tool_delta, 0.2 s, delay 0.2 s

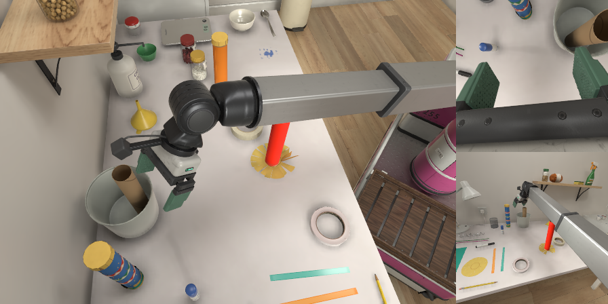R -136 520 261, -43 83 -36, -63 1 78, 94. Camera 812, 0 84 54, 100 0 0

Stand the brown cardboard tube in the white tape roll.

R542572531492496511500
